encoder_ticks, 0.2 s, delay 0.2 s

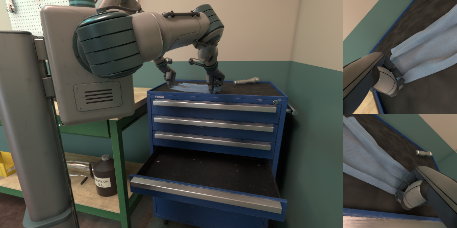R joints 103 -15 59 47 -65 -50 54, 631 212 401, -2 3 -100, 90 44 0, 0, tips 15 46 119, 17 59 122, 7 33 70, -8 29 65, -17 31 57. L joints 152 18 -26 109 31 -3 -34, 520 454 401, -1 -1 -100, -89 -45 1, 0, tips 15 -44 119, 17 -57 121, 6 -32 74, -8 -28 66, -17 -31 57. Torso joints 833. Camera -15 -597 606, 43 85 -30, 89 -46 -2
3225,1873,2716,2588,1310,1480,2662,0,15,46,119,17,59,122,7,33,70,-8,29,65,-17,31,57,3776,2258,1751,3284,2400,2013,1656,0,15,-44,119,17,-57,121,6,-32,74,-8,-28,66,-17,-31,57,833

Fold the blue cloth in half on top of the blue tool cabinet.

3222,1871,2719,2579,1318,1473,2655,0,19,67,108,22,29,109,7,33,70,-8,29,64,-16,31,58,3773,2251,1747,3280,2405,1999,1664,0,19,-69,107,21,-29,108,7,-32,69,-8,-29,63,-16,-31,57,832
